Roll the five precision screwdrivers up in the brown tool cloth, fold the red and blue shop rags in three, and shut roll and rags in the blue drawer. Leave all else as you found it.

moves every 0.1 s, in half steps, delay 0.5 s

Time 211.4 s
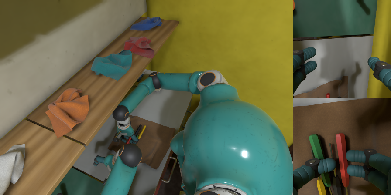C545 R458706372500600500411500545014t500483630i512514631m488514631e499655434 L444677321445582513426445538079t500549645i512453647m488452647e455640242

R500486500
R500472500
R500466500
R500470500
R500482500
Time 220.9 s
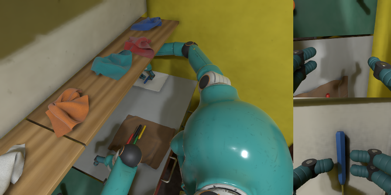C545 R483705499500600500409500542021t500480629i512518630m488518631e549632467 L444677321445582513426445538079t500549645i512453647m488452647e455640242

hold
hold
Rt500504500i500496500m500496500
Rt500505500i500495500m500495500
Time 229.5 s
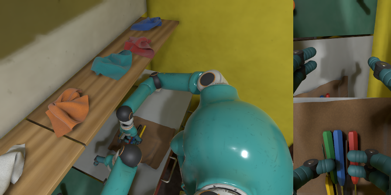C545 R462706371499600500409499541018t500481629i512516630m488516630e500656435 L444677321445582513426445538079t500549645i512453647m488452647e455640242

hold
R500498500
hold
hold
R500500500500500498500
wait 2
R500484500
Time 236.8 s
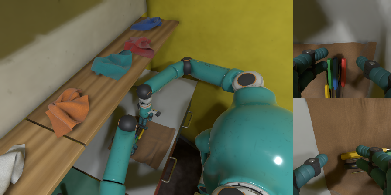C545 R484696395500600500455500411043t500469646i512529647m488529647e541640443 L457691353478597510412476540043t500530646i512471647m488470647e463646274

R482500509500462500500 L491508517497500493500
R483500507500462500500 L490510515497500493500
R483500507502464500500 L490510515497500493500
R482500509502464500500 L490508515499500494500
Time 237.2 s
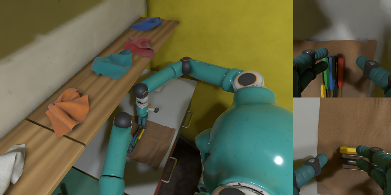C545 R480696396500600500480500402043t500469646i512529647m488529647e540639441 L455692356483598508411481541043t500530646i512471647m488470647e464646278

R482500509500462502500 L489508517499500494500
R481502507500462502500 L489508517497500495500
R479502507500462500500 L491508517497500495500
R479504507500464500500 L491508517499500496500
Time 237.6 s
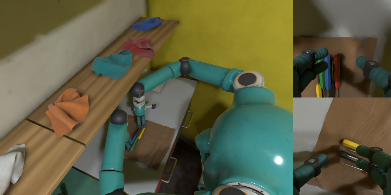C545 R476696398500600500509500400043t500469646i512529647m488529647e538638440 L452694360487599505410486541043t500530646i512471647m488470647e464646283

R477506504500464500500 L491508517499500496500
R473508504500464502500 L493506517499500496500
R471508504500462502500 L493506517499500496500
R471508504502462500500 L491508517498500498500
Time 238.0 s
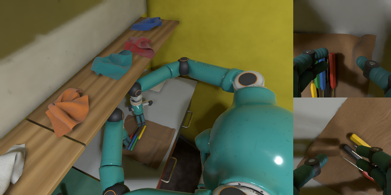C545 R472697400500600500536500407043t500469646i512529647m488529647e536638439 L450696363492600504409491541043t500530646i512471647m488470647e465646287

R471506502502464500500 L493508517498500498500
R471506504500464502500 L491506517498500498500
R473508504500462502500 L493506517499500496500
R473508504500464500500 L493506517499500496500
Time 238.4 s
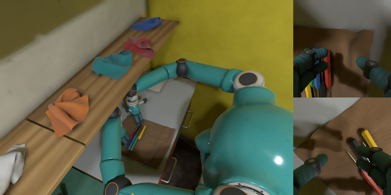C545 R467698401500600500560500420043t500469646i512529647m488529647e533638436 L449698367495600502409495541043t500530646i512471647m488470647e466645292

R479506503500472500500 L494506513498500498500
R486504502500482502500e491492493 L494504509
R494502501502490502500
L500500502500500500500
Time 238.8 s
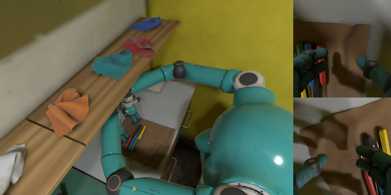C545 R461699402500600500579500439043t500469646i512529647m488529647e530638432 L447699370498600501409498541043t500530646i512471647m488470647e467645298

R500498500500500500500
R500500500
hold
R500502500 L500502498
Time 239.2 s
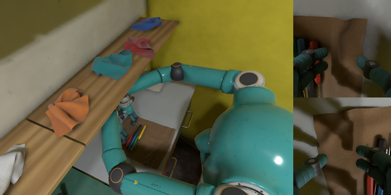C545 R457701402500600500590500457043t500469646i512529647m488529647e527637428 L446701373500600500409500541043t500530646i512471647m488470647e469644302

R500506500 L500506500500500498500
R500512500500500498500 L500512500498500498500
R500516500498500498500 L500516500498500498500
R500516500498500498500 L498516500498500498500
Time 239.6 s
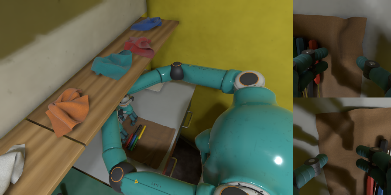C545 R456701402500600500591500459043t500469646i512529647m488529647e527637428 L446701373500600500409500541043t500530646i512471647m488470647e469644303

R500516500 L498514502
R500514500500500498500 L500512502500500498500
hold
hold
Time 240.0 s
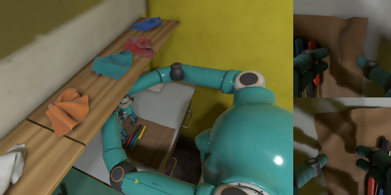C545 R456702402501600500591499459043t500469646i512529647m488529647e526637428 L446702373501600499409501541043t500530646i512471647m488470647e469645303

R500502500 L500502500
R500504500
L500504500
R500504500
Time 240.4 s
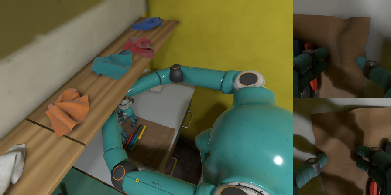C545 R456705402502600499591498459043t500469645i512529647m488529647e526639427 L445705373503600499409503541043t500530646i512471647m488470647e470646304

hold
hold
hold
hold
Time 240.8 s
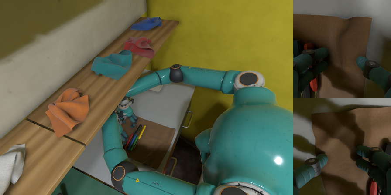C545 R456705402502600500591498459043t500469645i512529647m488529647e526639426 L445706373503600499409503541043t500530646i512471647m488470647e470646304

hold
R502504498t500505500i500495500m500495500 L500504500t500495500i500506500m500506500
R504504499 L502504498
R506504499i500495500m500494500 L505504497t500495500i500506500m500506500
R507506497t500505500i500495500m500494500 L505504497498500498500t500495500i500506500m500506500
R507506497i500495500m500494500 L507504497t500495500i500506500m500506500
Rt500504500i500495500m500494500 L507504497t500495500i500506500m500506500
R504506499t500504500i500495500m500494500 L505504497t500495500i500506499m500506499
R507506497t500504500i500495500m500494500 L505504497t500496500i500506499m500506499
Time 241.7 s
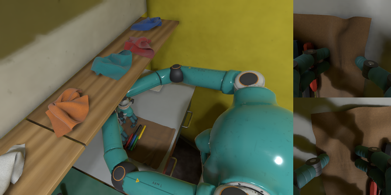C545 R456705402501600500591499459037t500472645i512526647m488526647e526639427 L446706373502600499409502541036t500528645i512475647m488474647e470646304

R507506497t500504501i500495500m500494500 L505504497t500496500i500506500m500506500
R506506499t500504501i500495500m500494500 L507504497t500496500i500505500
R506506499t500504500i500495500m500494500 Lt500496500i500505500m500504500
R506506499t500505500i500495500m500494500 L504504499t500496501i500505500m500505500
